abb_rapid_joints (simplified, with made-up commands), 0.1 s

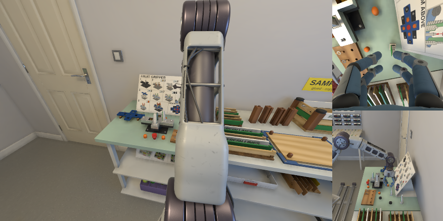R joints 59 32 88 -1 60 19, 621 -515 127, -1 1 -100, 22 -97 -1, 24, tips 18 -20 147, 18 20 147, -18 19 146, -18 -20 146. Torso joints 315. Base. Head -52 31. Camera 295 118 511, 52 -68 -51, -79 -61 0
MoveAbsJ [58.7,32.2,88.2,-0.6,60.4,18.7], v10, fine, tool0;
g_MoveTo 24.3;
Set_thumb [18.2,-20.2,146.6];
Set_index [18.4,20.0,146.5];
Set_middle [-18.4,19.3,146.1];
Set_ring [-18.4,-19.8,146.2];
Set_torso [315.4];
Set_base [0.0,0.0,0.0];
Set_head [-52.4,31.0];

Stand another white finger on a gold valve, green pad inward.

MoveAbsJ [60.0,34.4,86.7,-0.6,59.2,19.0], v200, fine, tool0;
g_MoveTo 24.5;
Set_thumb [18.2,-20.1,146.5];
Set_index [18.4,19.9,146.6];
Set_middle [-18.4,19.4,146.1];
Set_ring [-18.4,-19.3,146.1];
Set_base [0.0,-0.1,0.0];
